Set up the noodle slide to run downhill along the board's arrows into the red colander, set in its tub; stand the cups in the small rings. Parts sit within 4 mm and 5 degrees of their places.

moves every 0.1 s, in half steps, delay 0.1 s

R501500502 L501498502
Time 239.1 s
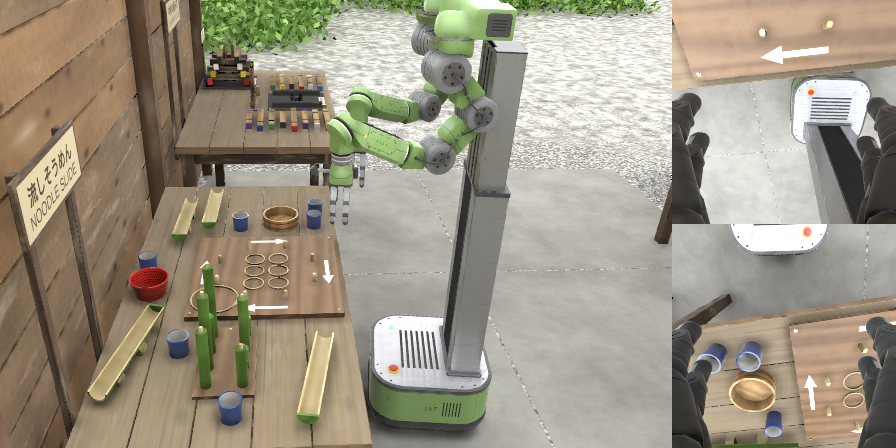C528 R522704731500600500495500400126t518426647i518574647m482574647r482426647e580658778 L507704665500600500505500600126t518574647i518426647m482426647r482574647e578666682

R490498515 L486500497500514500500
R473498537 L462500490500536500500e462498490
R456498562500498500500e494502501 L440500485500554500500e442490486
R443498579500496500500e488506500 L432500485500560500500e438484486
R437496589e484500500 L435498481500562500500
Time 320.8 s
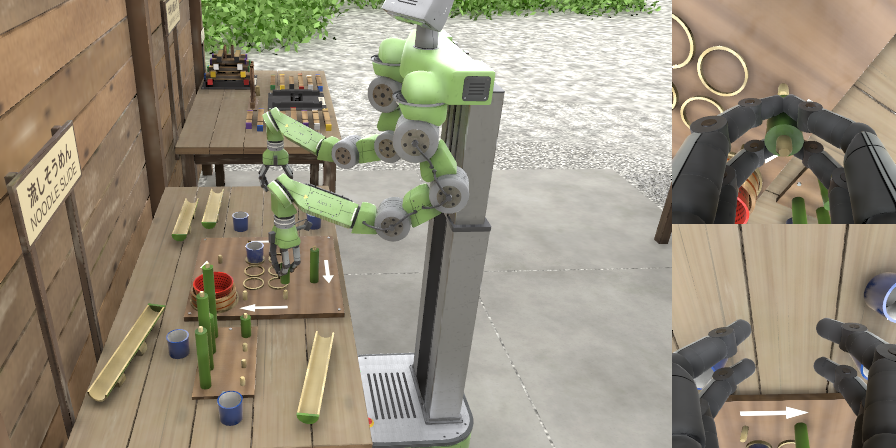C528 R449735770500600500600500508051t519467647i518534646m482534646r482466647e515684732 L468738631500600499557499418000t519505645i518493645m482494645r482506645e543688618

L502516499
hold
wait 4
L503500498
hold
hold
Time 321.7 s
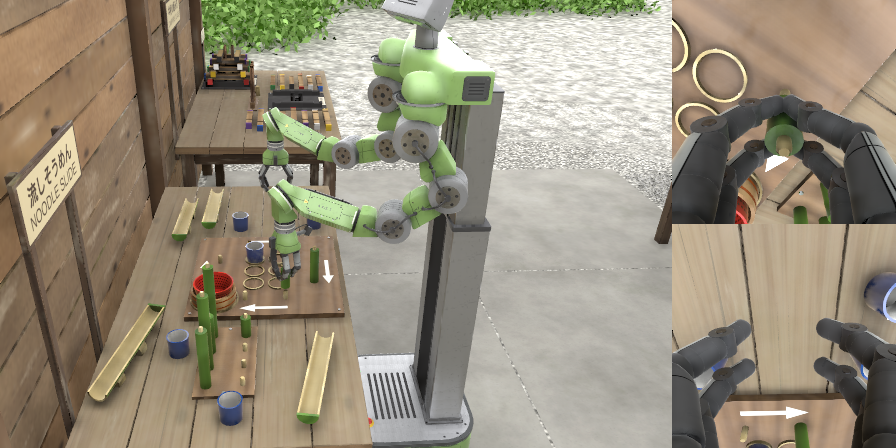C528 R449735770500600500600500508051t519467647i518534646m482534646r482466647e515684732 L468742631500600500557500418000t519505645i518493645m482494645r482506645e543689618

hold
L502506499
L501516497
L501520497
L502520499
L502522499
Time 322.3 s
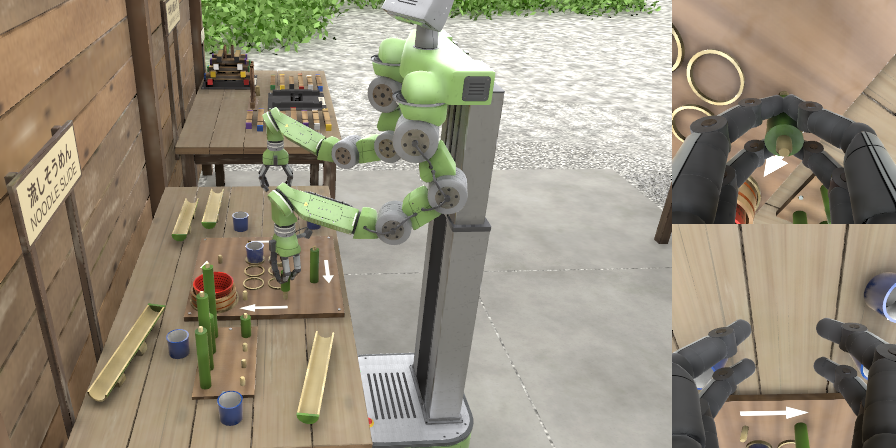C528 R449735770500600500600500508051t519467647i518534646m482534646r482466647e515684732 L468745631500600500557500418000t519505645i518493645m482494645r482506645e543691618

L503526498
L502524499
L502522499
L502518499
L502512499
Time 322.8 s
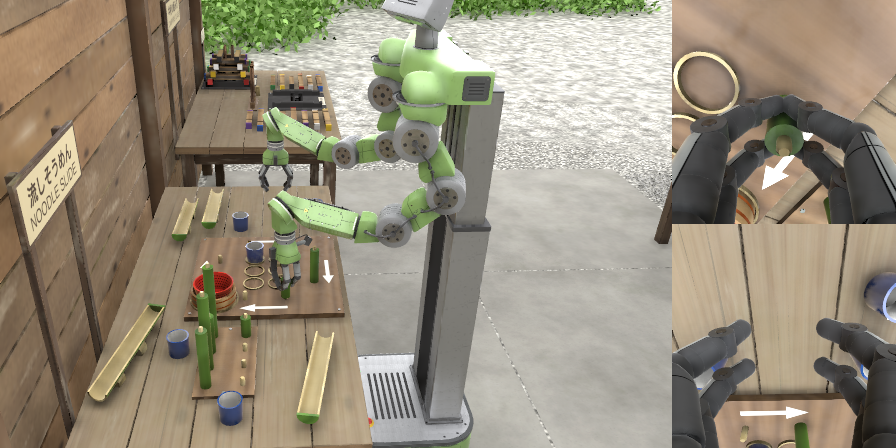C528 R449735770500600500600500508051t519467647i518534646m482534646r482466647e515684732 L468751631500600500557500418000t519505645i518493645m482494645r482506645e544693618

L502504499
hold
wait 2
Lt499492496i500515493m500514493r500486493
Lt499502499i500503498m500502498r500498498
Lt499514501i500489501m500488501r500512501
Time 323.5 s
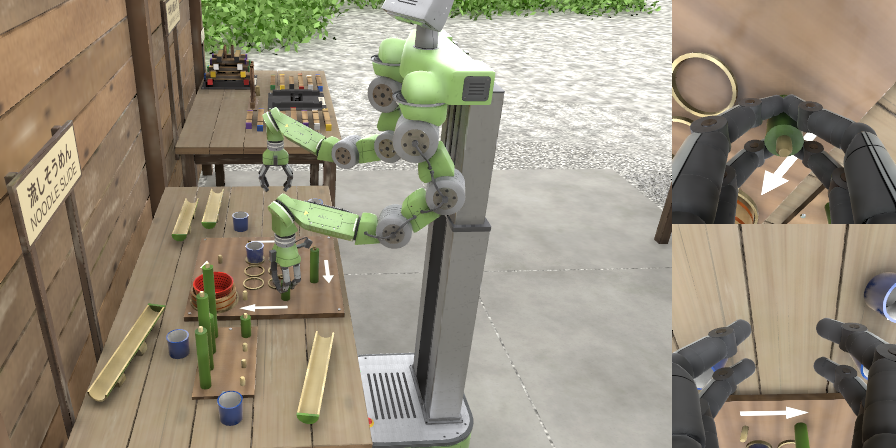C528 R449735770500600500600500508051t519467647i518534646m482534646r482466647e515684732 L468753631500600500557500418000t519505645i518493645m482494645r482506645e544693618

Lt499517501i500484501m500483501r500516501
Lt500517502i500482502m500482502r500517502
Lt500508501i500489501m500489501r500510501
Lt500502500i500496500m500496500r500503500
Lt500499500i500500499m500500501
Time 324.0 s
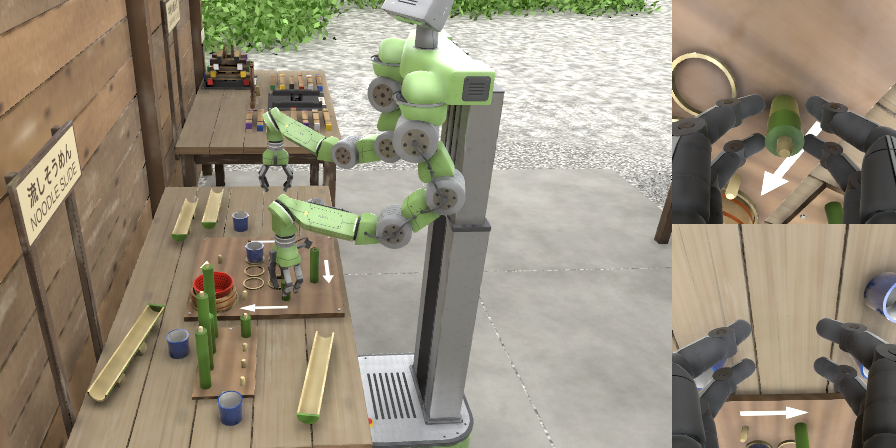C528 R449735770500600500600500508051t519467647i518534646m482534646r482466647e515684732 L468753631500600500557500418032t518524647i518477647m482477646r482523647e544693618

Li500501500m500501500
Lt500499500
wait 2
L502472499t500502500i500498500m500498500r500502500
L502444499500502500500
L500430496m500498500
L494436487500504500500
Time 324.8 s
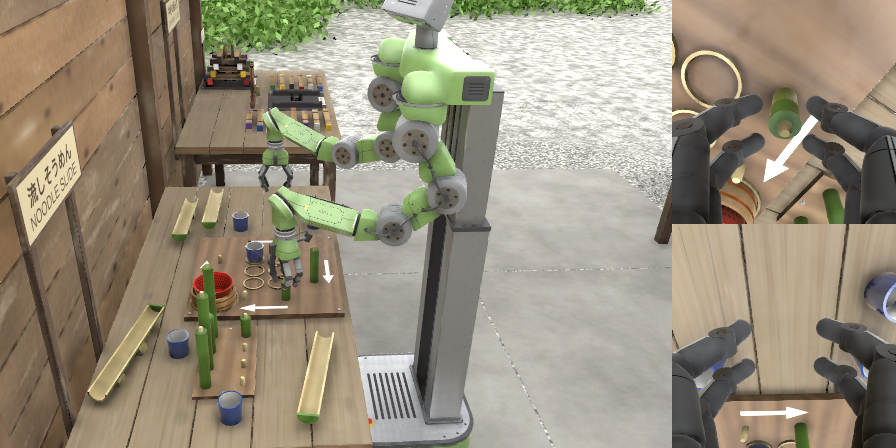C528 R449735770500600500600500508051t519467647i518534646m482534646r482466647e515684732 L468746631500600500556500417034t518525647i518475647m482475647r482525646e544691618

L482446466500512500500
L469454444500520500500
Re500498500 L456462419500528500500e450496491
L448470405500532500500
L444482399500536500500
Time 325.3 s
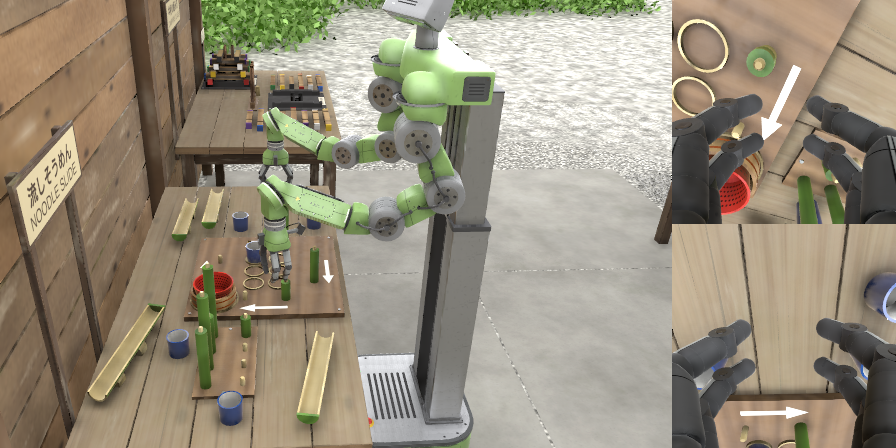C528 R449735770500600500600500508051t519467647i518534646m482534646r482466647e515684732 L460734618500600500543500410034t518525647i518475647m482475647r482525646e537687617

Re498506501 L442490397498536501500e461494486
L448500403498534501500
L455510413497530499500
L462518429498526501500
L472530449498518501500
